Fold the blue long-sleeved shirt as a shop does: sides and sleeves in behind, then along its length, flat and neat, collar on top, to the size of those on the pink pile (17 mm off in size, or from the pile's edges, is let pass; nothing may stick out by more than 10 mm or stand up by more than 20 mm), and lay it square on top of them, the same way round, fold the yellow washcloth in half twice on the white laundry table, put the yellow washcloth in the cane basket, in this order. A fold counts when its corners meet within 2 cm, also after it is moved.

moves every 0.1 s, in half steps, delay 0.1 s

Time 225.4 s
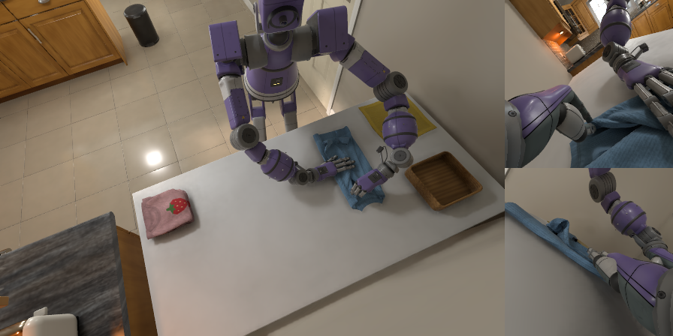C562 R567768384547587516582450528030t556604574i527643597m504654602r483645598e470695388 L582750352474595484582531549000t515460623i517445625m507455563r490457556e617692439

Re489506486 Le510512503
Re490508487 Le508512501
Re492506489 Le506510501
Re493506490 Le506508501
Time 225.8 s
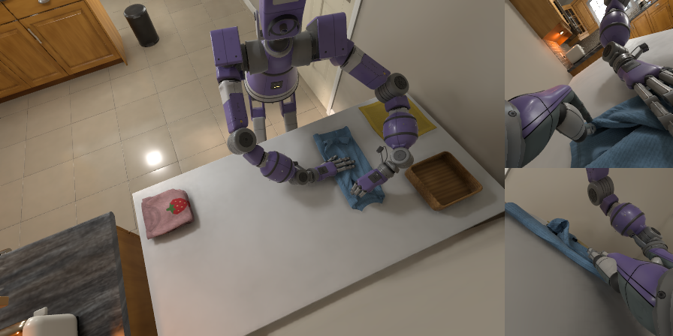C562 R567768384547587516582450528030t556604574i527643597m504654602r483645598e467697385 L582750352474595484582531549000t515460623i517445625m507455563r490457556e619694439

hold
R500502500e497504492 L500502500e503508500
Re497504492 L500502500e503508500
L498504501501500502500
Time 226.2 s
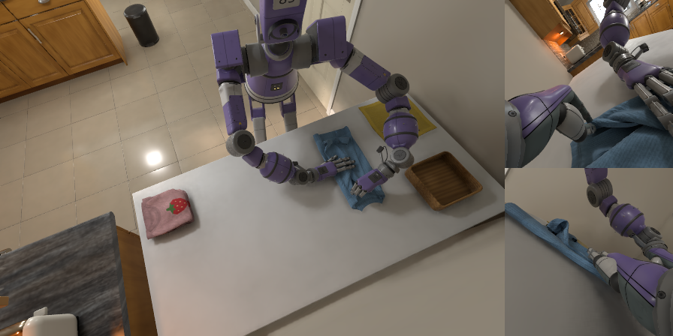C562 R567768384547587516582450528030t556604574i527643597m504654602r483645598e467698383 L582750352474595484582531549000t515460623i517445625m507455563r490457556e620696439

hold
L500502500
hold
hold
R500502500
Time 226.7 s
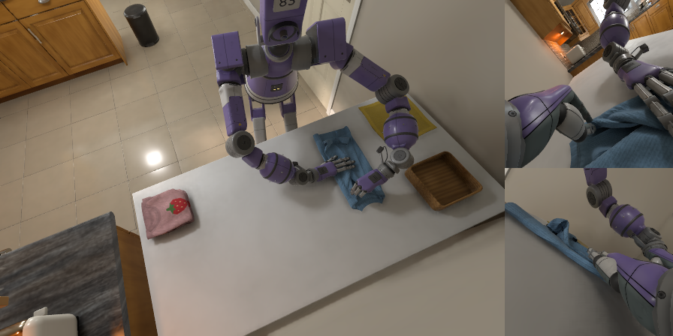C562 R567768384547587516582450528030t556604574i527643597m504654602r483645598e466698383 L582750352473595484581531549000t515460623i517445625m507455563r490457556e620696439

R500508500
R501514502
R501514502
R501514502
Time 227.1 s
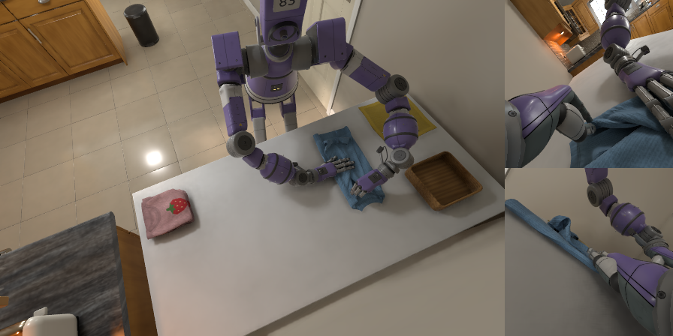C562 R567770384547587516582450528030t555604574i527644596m504654602r483645598e467699384 L582750352473595484581531549000t515460623i517445625m507455563r490457556e620696439

R500514500
R500514500
R500516500
hold
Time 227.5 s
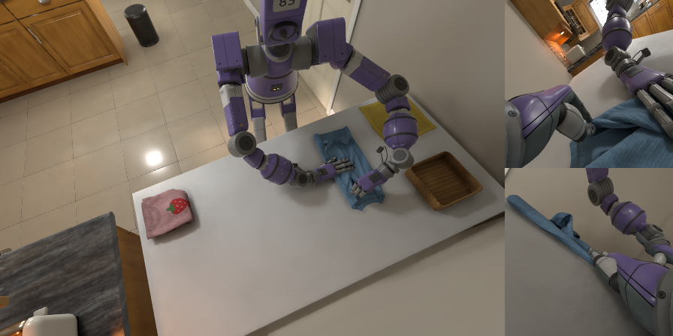C562 R567771384548586517582450528029t555605573i527643596m504654601r483645597e468700385 L582750352473595484581531549000t515460623i517445625m507455563r490457556e620696439

R498514501t500499502r500499500
Rm500499501
R500516500t500499503
R500514500
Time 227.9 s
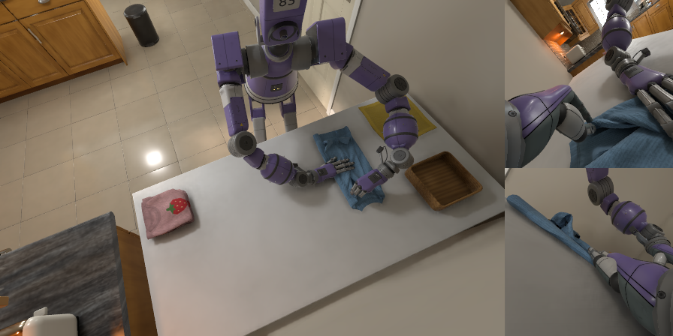C562 R567771384547587517582450528029t556605573i527644596m504654602r483645597e468700385 L582750352473595484581531549000t515460623i517445625m507455563r490457556e620696439

hold
Rt500498503r499499501
hold
Rt500498504i500499501
Rr500500501
Rm500499501
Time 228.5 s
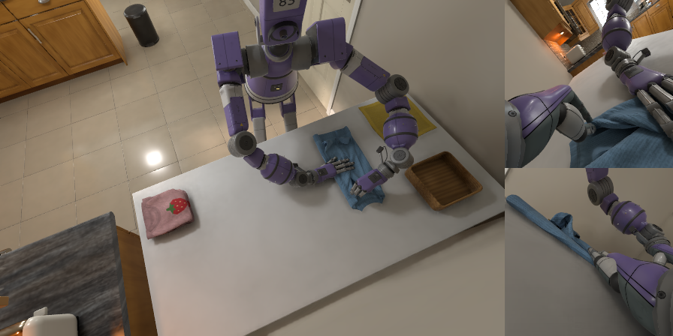C562 R567771384547586517582450528030t556604574i527643596m504654602r482645597e468700385 L582750352473595484581531549000t515460623i517445625m507455563r490457556e620696439

Rt500498504i500499501
Rr500499502
Rt501497504
Rt499499503i500500501
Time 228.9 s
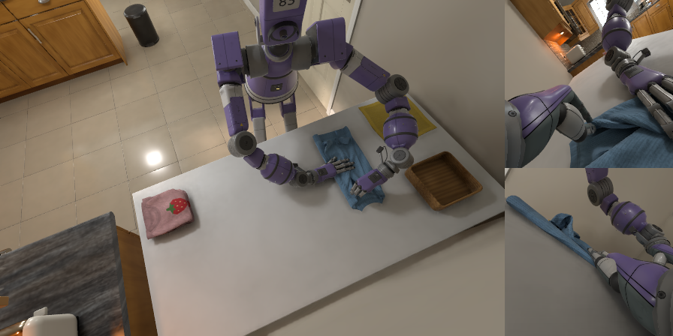C562 R567771384548586517582449527029t556604575i527643597m504653602r482646597e468700385 L582750352473595484581531549000t515460623i517445625m507455563r490457556e620696439

Rt500498503
hold
Rt501497503r500499501
Rt500498503r501499500
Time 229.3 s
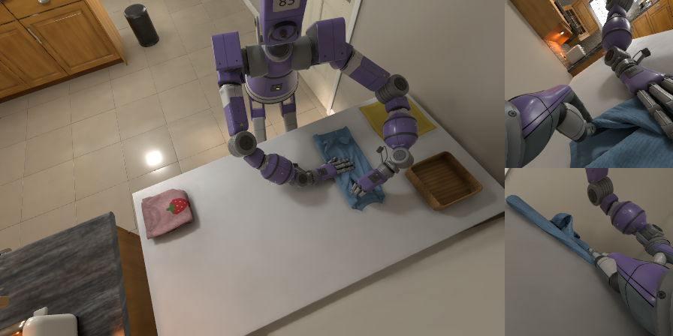C562 R567771384548586517582449527030t555604575i527644597m504653602r482645598e468701385 L582750352473595484581531549000t515460623i517445625m507455563r490457556e620696439

Rr501499500
Rr500499500
Rt501498503r500499499
R497512500i501500500r500499499
R497504500r500499499
R498496501497500502500t501498502i500500499r500500497
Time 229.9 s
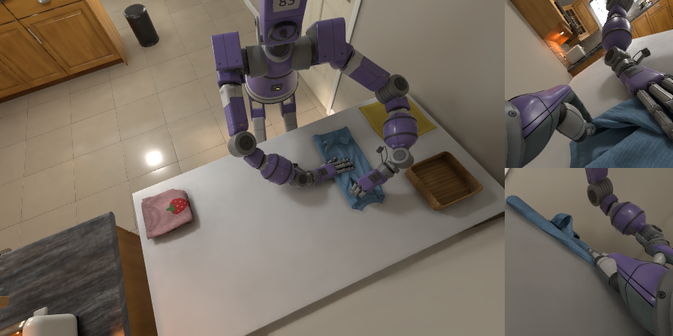C562 R567771384548586517582449528030t555603576i527644597m504653602r482644599e468700385 L582750352473595484581531549000t515460623i517445625m507455563r490457556e620696439

R498488501m500501500r500501496
R500480503r500503492
R501476502497500500500t501500499r500502498
R505476506t500502498m500500499
